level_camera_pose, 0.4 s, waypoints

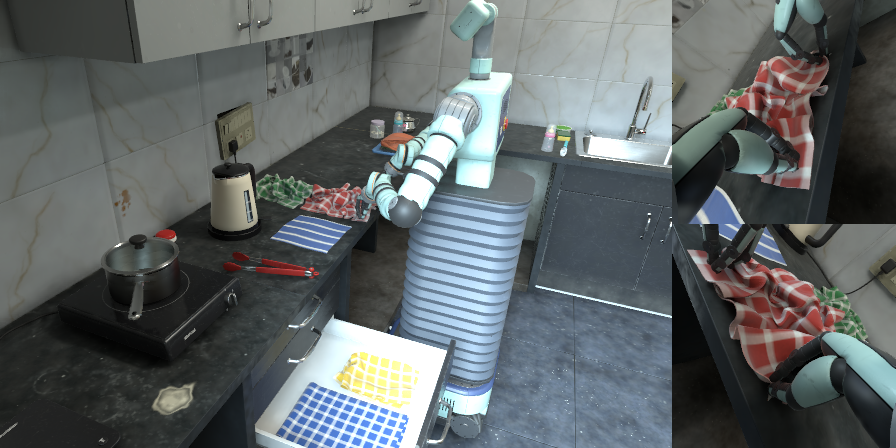R 176 764 1746, 0 100 0, -100 0 -5, 0, tips 13 36 103, 18 46 105, 4 45 104. L 115 764 1590, -4 100 9, 44 10 -89, 0, tips 11 -38 105, 18 -45 106, 3 -44 106. Base. Camera 1597, 1 45 89, 100 -2 0
R544691686500600500400500495000t500500500i500500500m500500500 L529691647496600509544510411000t500500500i500500500m500500500 B500500500

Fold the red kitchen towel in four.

Rt503526485i499481491m500493497 L529689647496600508544509411000t501508500i500499499m501499499
